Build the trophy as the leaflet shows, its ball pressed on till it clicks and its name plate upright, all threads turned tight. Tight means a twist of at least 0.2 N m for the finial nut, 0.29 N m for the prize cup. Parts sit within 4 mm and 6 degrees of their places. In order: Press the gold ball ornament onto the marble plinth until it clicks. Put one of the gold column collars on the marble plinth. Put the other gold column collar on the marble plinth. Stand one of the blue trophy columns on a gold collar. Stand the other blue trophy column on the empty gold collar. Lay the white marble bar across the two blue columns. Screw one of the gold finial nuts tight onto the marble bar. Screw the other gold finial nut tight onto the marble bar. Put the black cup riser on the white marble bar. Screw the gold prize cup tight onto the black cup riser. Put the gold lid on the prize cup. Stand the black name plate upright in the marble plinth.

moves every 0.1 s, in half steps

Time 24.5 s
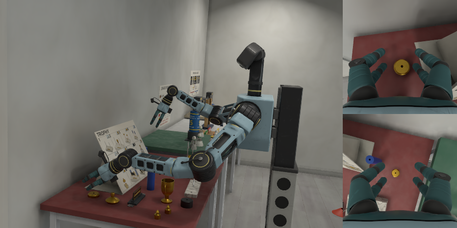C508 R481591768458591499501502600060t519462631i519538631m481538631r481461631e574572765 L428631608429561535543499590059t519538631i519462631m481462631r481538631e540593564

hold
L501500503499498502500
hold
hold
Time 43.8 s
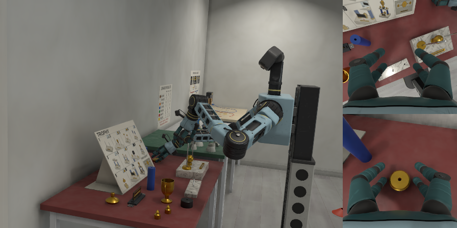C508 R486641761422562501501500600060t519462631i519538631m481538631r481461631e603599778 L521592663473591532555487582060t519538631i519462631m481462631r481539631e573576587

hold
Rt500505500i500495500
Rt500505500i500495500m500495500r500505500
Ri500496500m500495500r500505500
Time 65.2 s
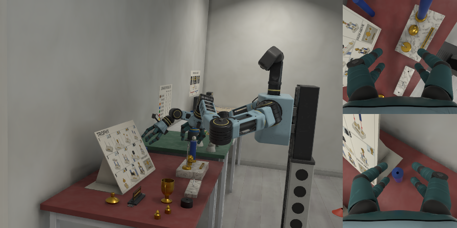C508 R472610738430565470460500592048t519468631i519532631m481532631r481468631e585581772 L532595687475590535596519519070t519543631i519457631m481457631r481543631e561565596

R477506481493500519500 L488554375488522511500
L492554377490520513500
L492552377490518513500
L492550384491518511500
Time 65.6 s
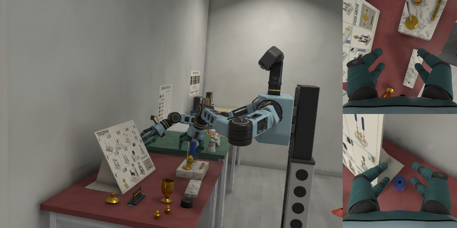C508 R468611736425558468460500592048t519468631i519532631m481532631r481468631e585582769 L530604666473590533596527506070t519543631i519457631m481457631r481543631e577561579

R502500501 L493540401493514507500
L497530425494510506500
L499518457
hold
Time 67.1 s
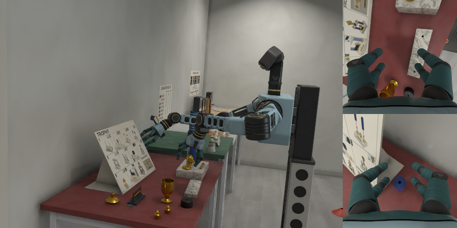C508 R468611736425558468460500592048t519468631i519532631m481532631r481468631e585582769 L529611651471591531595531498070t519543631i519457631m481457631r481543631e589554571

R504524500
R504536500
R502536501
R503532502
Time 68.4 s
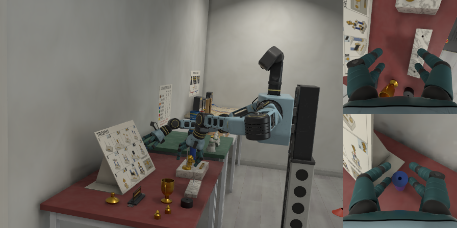C508 R468620736425558468460500592033t519476631i519525631m481525631r481473631e585585767 L529611651471591531595531498070t519543631i519457631m481457631r481543631e589554571

Rt500502500i500496500m500497500r500504500
Rr500504500
Ri500497499m500496499
Rt500505498i500492497m500490497r500508498
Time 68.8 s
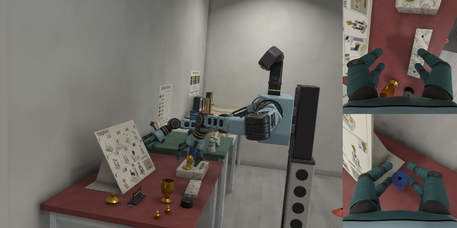C508 R468620736425558468460500592028t519478631i519522631m481523631r481476631e585585767 L529611651471591531595531498070t519543631i519457631m481457631r481543631e589554571

Rt500509497i500487495m500484495r500514496
Ri500489496r500513496
R503496502t500503499i500494498m500488496r500512496
R503486502t500493503i500509504m500500501r500503501e496490507
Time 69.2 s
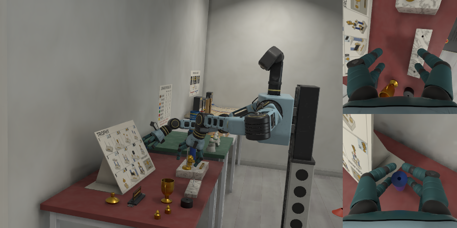C508 R468620736425558468460500592009t519486628i519511627m481521631r481476631e585585767 L529611651471591531595531498070t519543631i519457631m481457631r481543631e589554571

R503472502499498502500
R514452504500496500500t500494502
R528436508500492500500r500504500
R554420508500490500500i500502500r500504499
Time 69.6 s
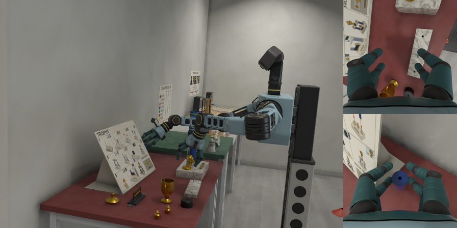C508 R470613736426558466459500591026t519479631i519521631m481524632r481476632e586583771 L529611651471591531595531498070t519543631i519457631m481457631r481543631e589554571

R576408507500490500500m500497499r500505499
R589404497500490500500
R595402484500488500500m500496498r500505498
R593404468498488499500e529492548
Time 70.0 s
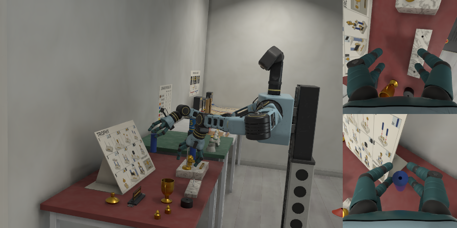C508 R484597736427558462454500589027t519478631i519521631m481524632r481478632e593585782 L529611651471591531595531498070t519543631i519457631m481457631r481543631e589554571

R590406457498490499500m500495498
R587410443498490499500m500494499
R586416433
R584420425500492500500m500493499r500505499
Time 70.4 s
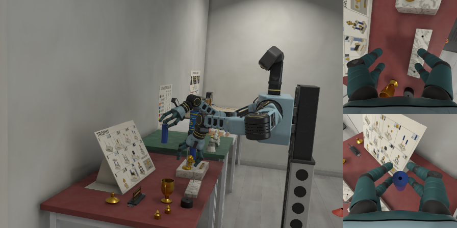C508 R499581727429557458449500586027t519478631i519521631m481524631r481478631e595583788 L529611651471591531595531498070t519543631i519457631m481457631r481543631e589554571

R582426417500492500500
R582434410500492500500
R584446406498492499500m500493498
R589460409498492499500r500506498e475490475
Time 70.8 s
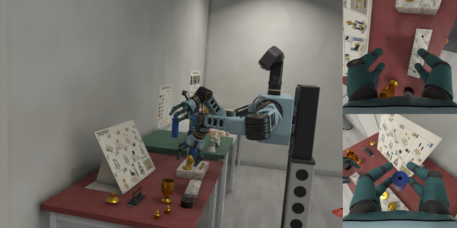C508 R513570712431557456446500584027t519478631i519521631m481523631r481477631e592582785 L529611651471591531595531498070t519543631i519457631m481457631r481543631e589554572

R592476416500492500500m500492498
R582494433500492500500r500507498
R566504451
R541508471m500492498
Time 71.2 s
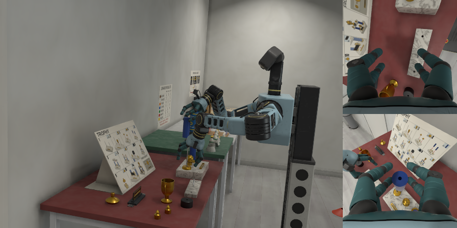C508 R527568700433557453443500582027t519478631i519521631m481523631r481477631e590582781 L529611651471591531595531498070t519543631i519457631m481457631r481543631e589554572

hold
Rm500491498r500508498
R504500500
hold
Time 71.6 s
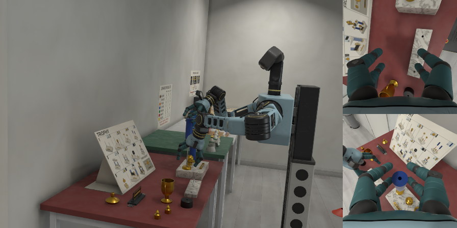C508 R529569698433557453442500582027t519478631i519521631m481523631r481477631e590583781 L529611651471591531595531498070t519543631i519457631m481457631r481543631e589554572

Rm500491498
R503502502r500509498
R503508502
R503512502m500490497
R504512500
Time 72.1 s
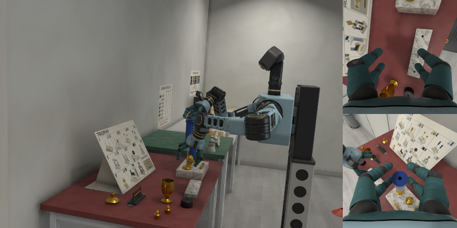C508 R529570698433557453442500582027t519478631i519521631m481523631r481477631e591584781 L529611651471591531595531498070t519543631i519457631m481457631r481543631e589554572

R503510502r500510498
R503510502
R503510502m500490497
R503512502
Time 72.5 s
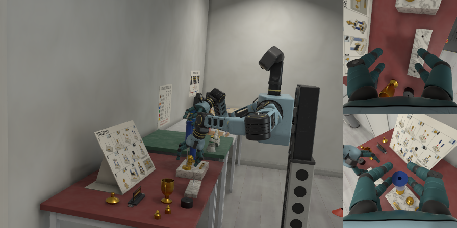C508 R529572698433557453442500582027t519478631i519521631m481522631r481477632e592585781 L529611651471591531595531498070t519543631i519457631m481457631r481543631e589554572

R503512502
R503512502m500489497r500511497
hold
hold
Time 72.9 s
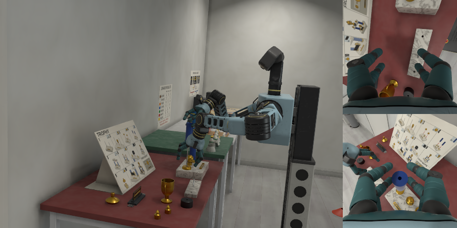C508 R530574698433557453442500582027t519478631i519521631m481522631r481477632e593586782 L529611651471591531595531498070t519543631i519457631m481457631r481543631e589554572

R502500501
Rr500512497
hold
Rr500512496
R503504502m500488496
R503516502r500512496
R503532502r500512496
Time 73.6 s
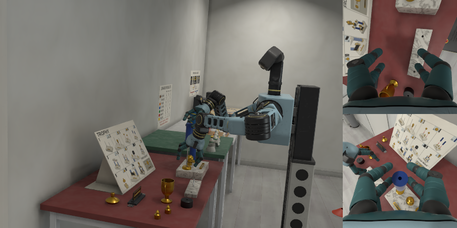C508 R529575698433557453442500582027t519478631i519521631m481523631r481478631e593586782 L529611651471591531595531498070t519543631i519457631m481457631r481543631e589554572

R502550501
R502568501e532526513
R503586502m500487496
R503598502r500513496
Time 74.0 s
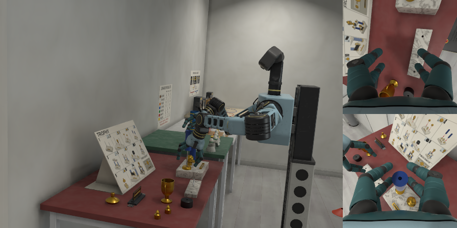C508 R529586698433557453442500582027t519478631i519521631m481523631r481478631e598591784 L529611651471591531595531498070t519543631i519457631m481457631r481543631e589554572

R503604502
R504594500
R504574500
R503548502m500486496
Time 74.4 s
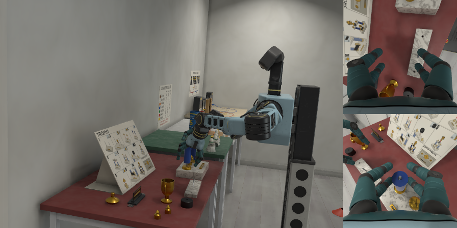C508 R529603698433557453442500582027t519478631i519521631m481523631r481478631e606597785 L529611651471591531595531498070t519543631i519457631m481457631r481543631e589554572

R503526502
R503512502
hold
hold
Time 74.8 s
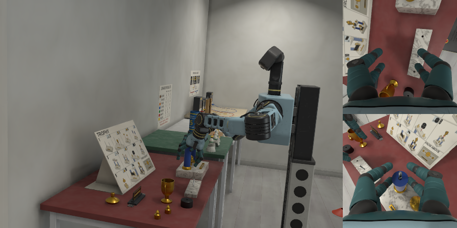C508 R530606698433557453442500582027t519478631i519521631m481523631r481478631e608598785 L529611651471591531595531498070t519543631i519457631m481457631r481543631e589554572

Rt500492500i500508500m500503500r500496500
Rt500489500i500511500m500512500r500488500
hold
Rm500512500r500488500
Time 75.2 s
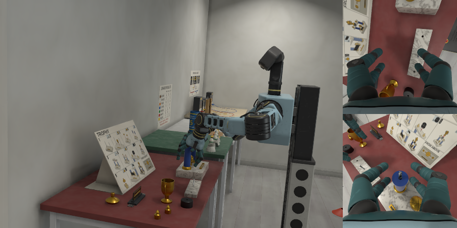C508 R530606698433557453442500582046t519469631i519531631m481532631r481469631e608598785 L529611651471591531595531498070t519543631i519457631m481457631r481543631e589554572

Rm500505500r500495500
R502498501m500501500r500499500
Rm500498500r500502500
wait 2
R514490508
R526478519501500498500e507488523
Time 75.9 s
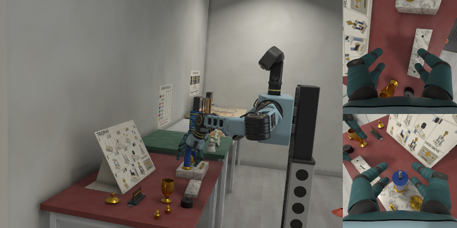C508 R530605699433557453442500582049t519468631i519532631m481533631r481467631e608598785 L529611651471591531595531498070t519543631i519457631m481457631r481543631e589554572

R543462534505504492500e503478530
R555450548511508483500e494468532
R562440567519514474500e483458532
R560436585526516469500
